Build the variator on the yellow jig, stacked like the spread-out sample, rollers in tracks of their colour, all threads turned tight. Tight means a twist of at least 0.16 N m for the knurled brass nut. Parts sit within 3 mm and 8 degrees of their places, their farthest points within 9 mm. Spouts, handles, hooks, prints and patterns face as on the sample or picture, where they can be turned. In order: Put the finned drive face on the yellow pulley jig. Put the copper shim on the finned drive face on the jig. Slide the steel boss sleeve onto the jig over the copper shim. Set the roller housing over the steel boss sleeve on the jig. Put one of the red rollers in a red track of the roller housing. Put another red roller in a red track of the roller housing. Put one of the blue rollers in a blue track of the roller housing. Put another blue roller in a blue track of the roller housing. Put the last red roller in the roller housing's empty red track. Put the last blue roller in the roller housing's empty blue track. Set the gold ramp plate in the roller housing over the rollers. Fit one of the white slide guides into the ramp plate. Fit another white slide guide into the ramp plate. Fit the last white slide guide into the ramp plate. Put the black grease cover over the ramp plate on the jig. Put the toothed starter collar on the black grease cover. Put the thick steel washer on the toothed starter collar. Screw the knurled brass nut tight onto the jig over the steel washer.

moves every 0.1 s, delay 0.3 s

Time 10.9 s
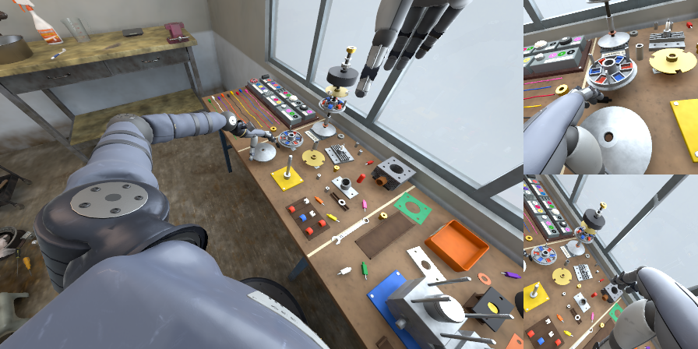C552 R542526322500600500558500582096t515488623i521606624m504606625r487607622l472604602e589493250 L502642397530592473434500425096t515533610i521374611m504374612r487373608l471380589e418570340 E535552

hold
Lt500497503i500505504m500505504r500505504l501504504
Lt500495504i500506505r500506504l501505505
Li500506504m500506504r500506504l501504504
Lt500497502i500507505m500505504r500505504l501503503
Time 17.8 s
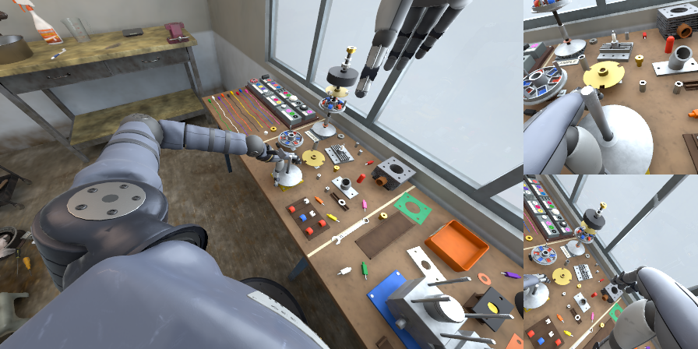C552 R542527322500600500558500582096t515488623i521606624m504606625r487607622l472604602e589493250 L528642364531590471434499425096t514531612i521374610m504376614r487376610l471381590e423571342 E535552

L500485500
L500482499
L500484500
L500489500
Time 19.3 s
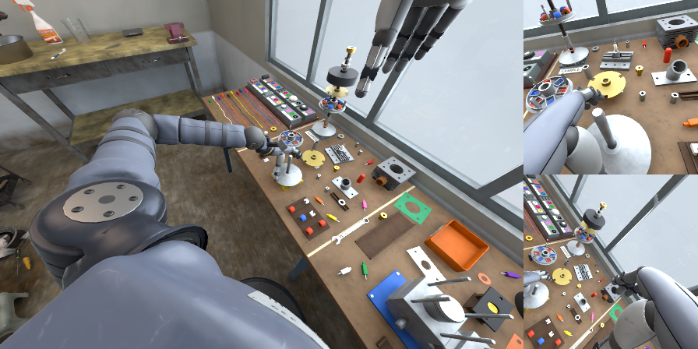C552 R542527322500600500558500582092t515488623i519605624m504583623r487591623l472598605e589493250 L528634364531590471434499425096t515531612i521376612m504375614r487376610l471381590e421568342 E535552

Rr500500492l500501484
Rl501500497
Rm500500499r500500499l501500498
R499501500500500502500l500500498
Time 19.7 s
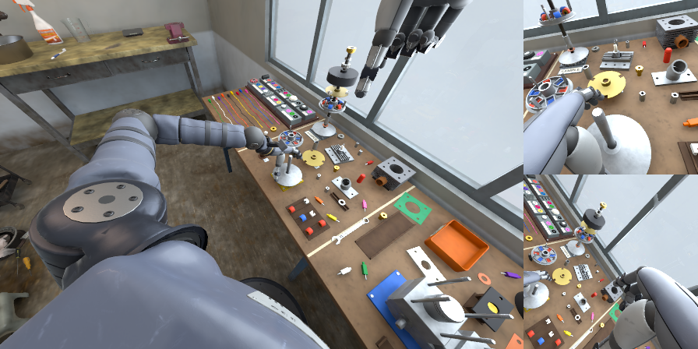C552 R542527322500600500558500582072t515488623i515605624m506544575r490540567l479538564e589493250 L528634364531590471434499425096t515531612i521376612m504375614r487376610l471381590e421568342 E535552

R498503501500501506500l500500499
R496505501501502511500l500501499e508503498
R494507501501503515500e511504496
R492508501500504519500e513508496
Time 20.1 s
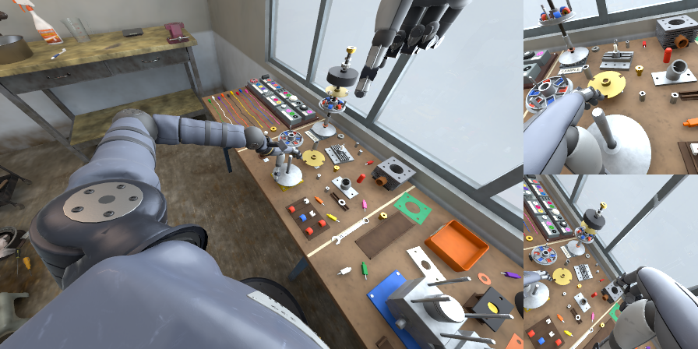C552 R542527322498600500558501582072t515488623i515606624m506544574r490540566l479538560e590494251 L528634364531590471434499425096t515531612i521376612m504375614r487376610l471381590e421568342 E535552

R490508501500505524500e517512497
R488506501499507528500e520514495
R488504501498510532500e522516494
R488500501497512537500e524519492
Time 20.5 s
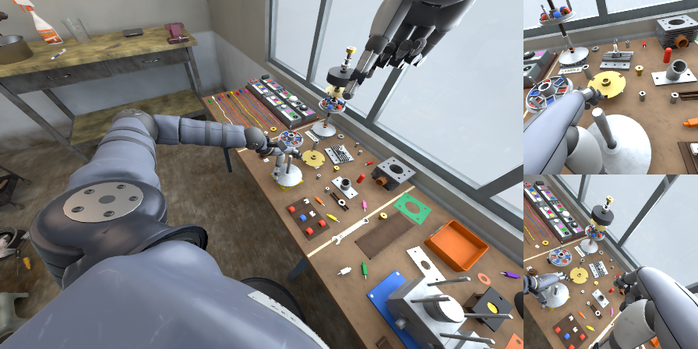C552 R538530323473596501560516578072t515488623i515606624m506544574r490540566l479539560e596497249 L528634364531590471434499425096t515531612i521376612m504375614r487376610l471381590e421568343 E535552

R489496501495514541500e526521490
R492490502492517544500e527524489
R497484503490519548500e527527487
R504479505487521551500e527529484
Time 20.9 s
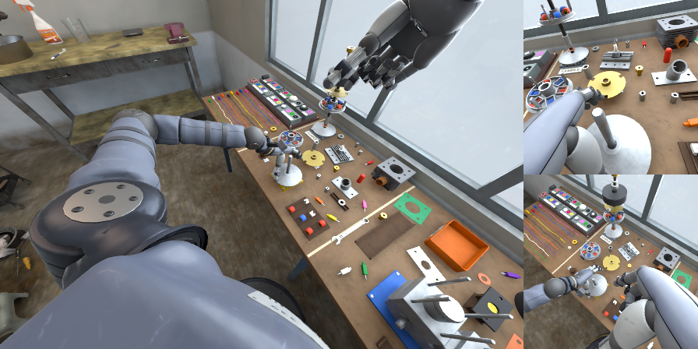C552 R530530324430571506555548568072t515488623i515606624m506544574r490540566l479539560e605505246 L528634364531590471434499425096t515531612i521376612m504375614r487376610l471381590e421568342 E535552

R515476507483523554500e527531481
R527474510480525557500e526532478
R540476513477525559500e525533475
R554480515475525562500
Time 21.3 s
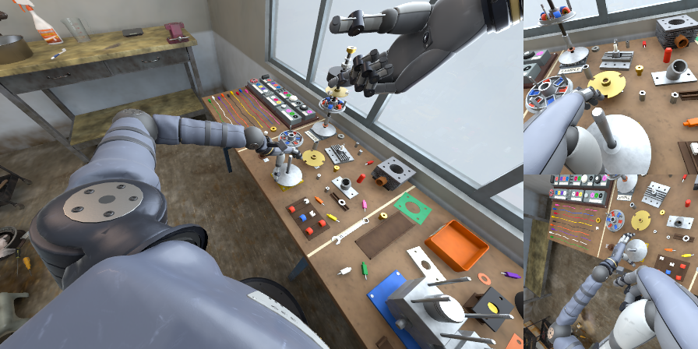C552 R529520326404511525521588543072t515488623i515606624m506544574r490540566l479539560e617517239 L528634364531590471434499425096t515531612i521376612m504375614r487376610l471381590e421568342 E535552

R567488515473526564500
R579500513472526565500
R588513509473526567500
R594528504474526568500
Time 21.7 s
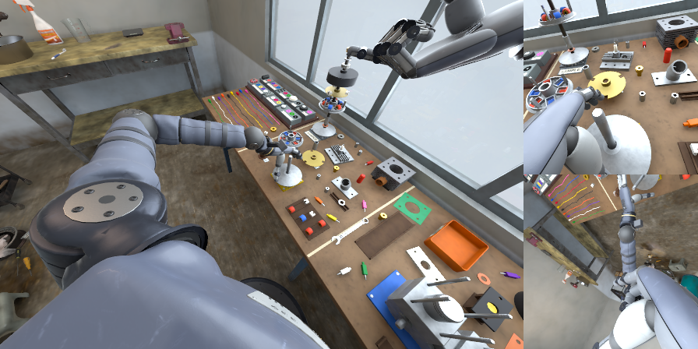C552 R550509334442452566449584515072t515488623i515606624m506544574r490540566l479539560e626531228 L528634364531590471434499425096t515531612i521376612m504375614r487376610l471381590e421568342 E535552

R596543496475527569500
R594557487476527569500
R585564480480527566500e502521463
R573563475485526562500e500513468
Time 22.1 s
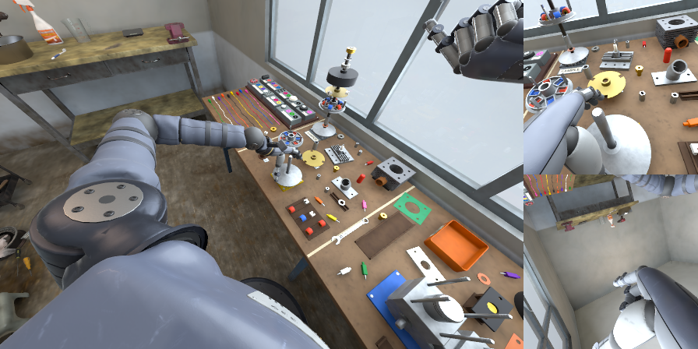C552 R592517338521468592404510525072t515488623i515606624m506544574r490540566l479539560e631544212 L528634364531590471434499425096t515531612i521376612m504375614r487376610l471381590e421568342 E535552

R561559472489525557500e498510473
R552557469492525553500e497511475
R546556465495527550500e497507476
R541554461497529547500e496505476 Le501499501
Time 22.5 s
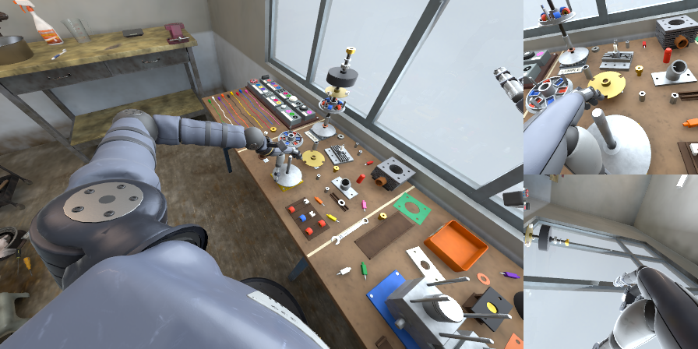C552 R625543330554527579439448560072t515488623i515606624m506544574r490540566l479539560e632550200 L528634364531590471434499425096t515531612i521376612m504375614r487376610l471381590e421568343 E535552

R535550458499530543500e495506477
R530547457500530539500e495501480
R525545456500530535500
R521540457501529530500
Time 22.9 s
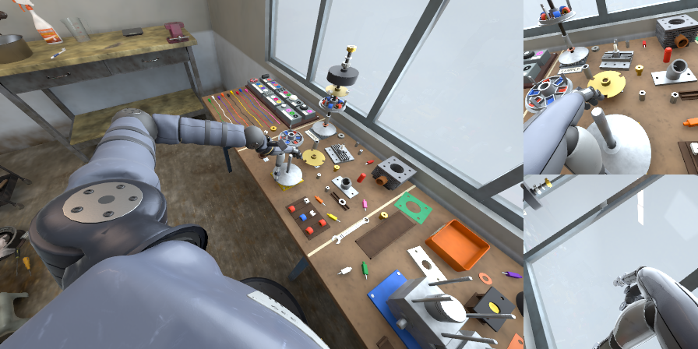C552 R647572312538576553524437574072t515488623i515606624m506544574r490540566l479539560e629554187 L528633364531590471434499425096t515531612i521376612m504375614r487376610l471381590e421567343 E535552

R516536458501528526500
R513532460501527523500
R510528463500525520500
R507524466500523517500
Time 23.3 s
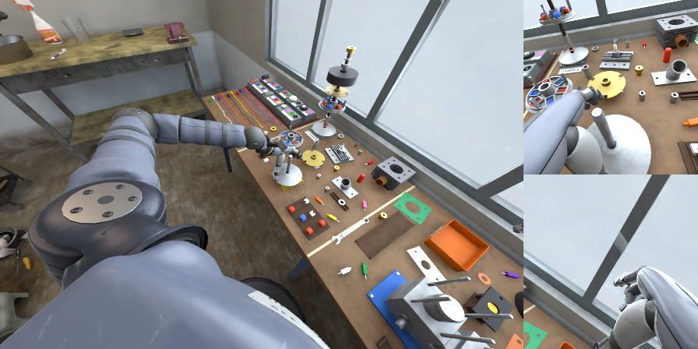C552 R656592292517589542578462549072t515488623i515606624m506544574r490540566l479539560e627555178 L528634364531590471434499425096t515531612i521376612m504375614r487376610l471381590e421567343 E535552

R505520469500520514500
R504516474500517511500
R503512479499514508500
R502509484499511505500
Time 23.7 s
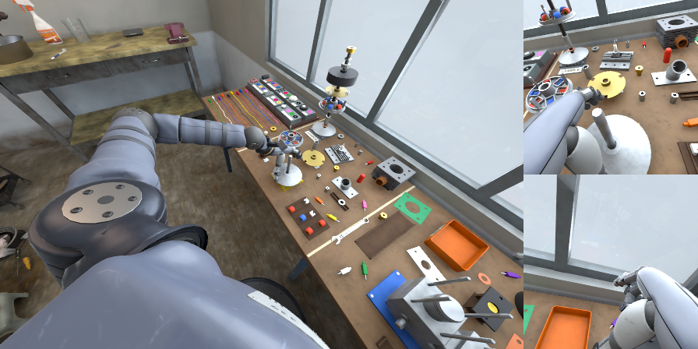C552 R660604277505592539598488516072t515488623i515606624m506544574r490540566l479539560e625554173 L528634364531590471434499425096t515531612i521376612m504375614r487376610l471381590e421567343 E535552

R501506489499507504500
R500503495500503502500
hold
R500500500
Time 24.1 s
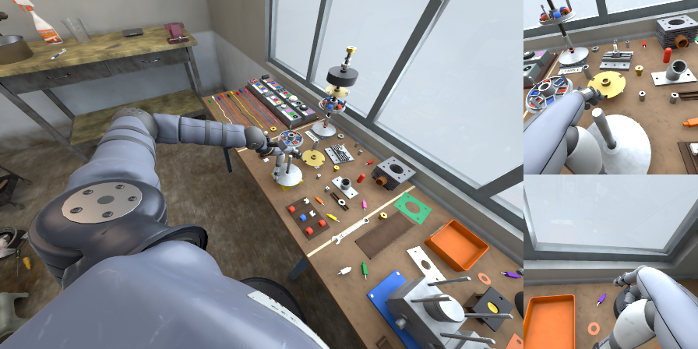C552 R661609268502593538600499497072t515488623i515606624m506544574r490540566l479539560e624554171 L528634364531590471434499425096t515531612i521376612m504375614r487376610l471381590e421567343 E535552

hold
hold
R502501502t500506502i500494502 L499495502501498501500
R505503505t500512502i500489502 L497489506502495503500
R510512510t500511501i500488501 L493480514504490506500
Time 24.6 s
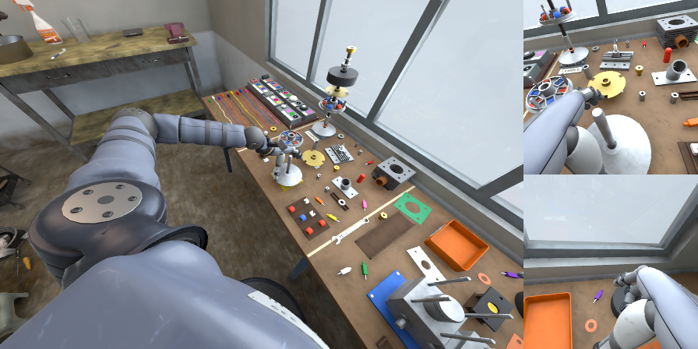C552 R661609267502593538600500495072t515488623i515606624m506544574r490540566l479539560e624554170 L528634364531590471434499425096t515531612i521376612m504375614r487376610l471381590e421567343 E535552

R514523513499500500500t500510499i500489497 L489473522506486508500
R510535510t500508495i500490491 L486467528507483510500
R505543504t500510489i501487483 L484463532507481512500
R502547500t501511484i501490486 L483461533506480513500
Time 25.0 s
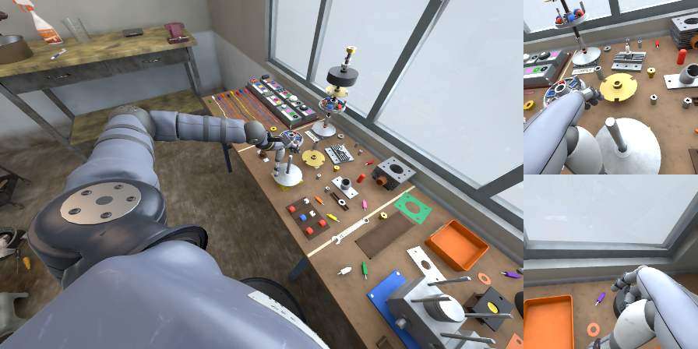C552 R665614271502593537600500495051t515501625i515591625m506544574r490540566l479539560e626557175 L525626370527594480445498417096t515531612i521376612m504375614r487376610l471381590e420564343 E535552

R500546500t501510487i500498493 L484461533505480514500
R499543500t500505493i500497498e502512512 L486465530504481513500e520484510
R500536500t500503497 L488470527503484512500
R500524500i500498499 L492481519502489509500
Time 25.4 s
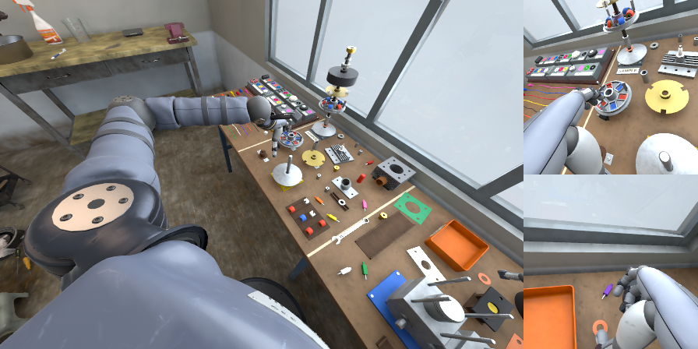C552 R667631272502593537600500495032t517514611i516577609m506544574r490540566l479539560e627561179 L518612383516599493468499405096t515531612i521376612m504375614r487376610l471381590e422560344 E535552

R499515499t500507498i501494498m500500498r500501498l500500498 L495492510502493506500
R500506499t500501500i500499500m499500500r500501500l500499500 L497498504501496503500
Ri500501500m500500501r500500501l500500501
Rl500500501 L500500500
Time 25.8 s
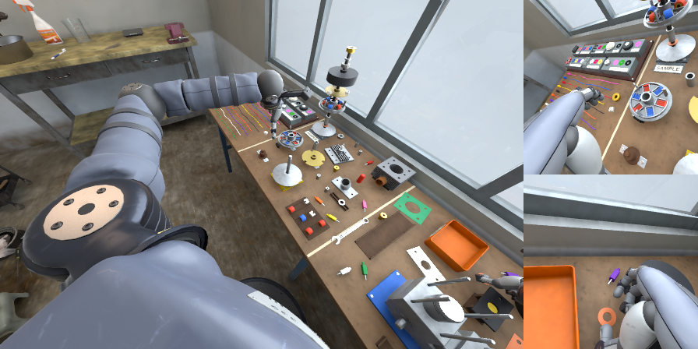C552 R666646272502593537600500495024t516520606i516574607m506544574r490540565l479539559e627566183 L513601393501600500490500401096t515531612i521376612m504375614r487376610l471381590e431555348 E535552

Ri500501500
R500500500500501500500
R500501501496502500500
R500503501492504501500
R500506502491504501500
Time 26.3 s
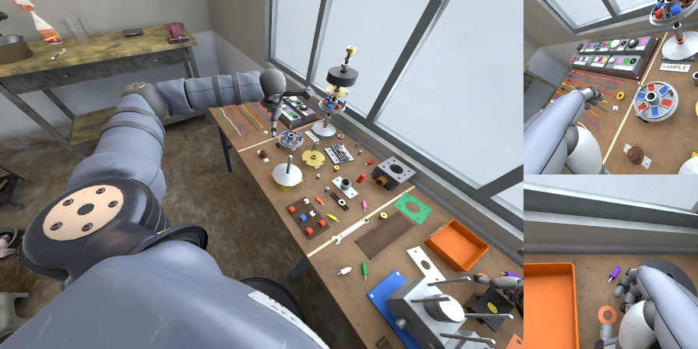C552 R666646272502593537600500495025t516519606i516574607m506544574r490540566l478539560e627567184 L513601394500600500491500400096t515531612i521376612m504375614r487376610l471381590e431555349 E535552

R500509501492504501500
R500510501495503500500
R500509500
R500506499
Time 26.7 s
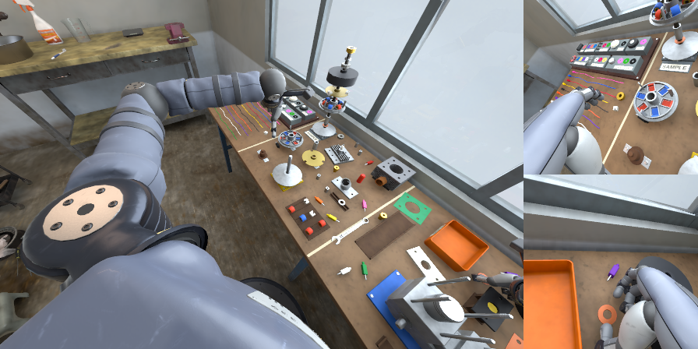C552 R666648272502596527600500490025t516519606i516574607m506544574r490540566l478539560e628569189 L513601394500600500491500400096t515531612i521376612m504375614r487376610l471381590e432555349 E535552

hold
hold
hold
Rt500504500i500495500
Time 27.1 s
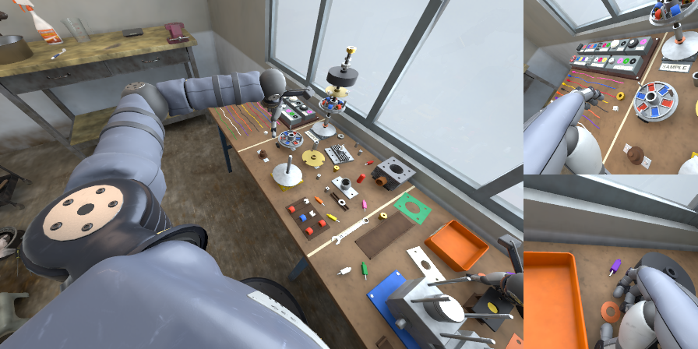C552 R667651272503597524599500488025t517519606i516574607m506544574r490540566l478539560e628570191 L513601394500600500491500400096t515531612i521376612m504375614r487376610l471381590e432555349 E535552

hold
Ri501495500
Ri501495500
hold
Rt500503501i500496501
